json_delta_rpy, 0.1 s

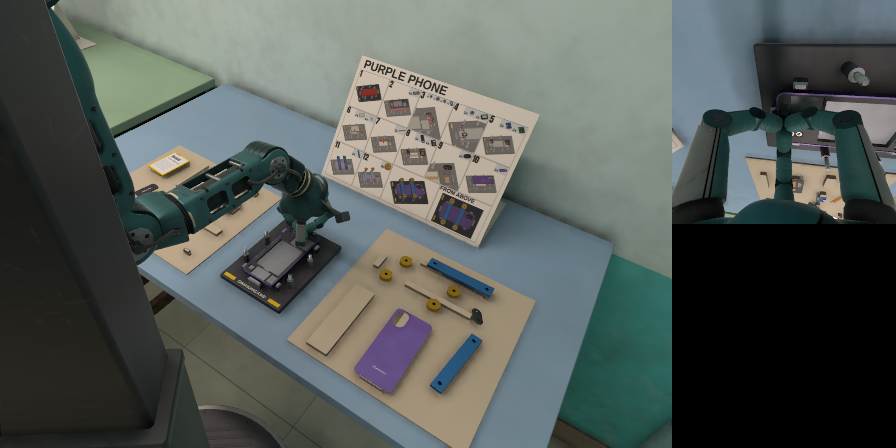R 335 -271 24, 15 -1 -99, -36 93 -7, 5, tips 0 -11 136, 9 5 137, -9 5 136. Base. Camera -377 -244 719, 73 -10 -68, -8 -100 6

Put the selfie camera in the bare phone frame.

{"arm": {"position": {"x": -0.6, "y": -0.2, "z": 0.0}, "grip": 0.00}}
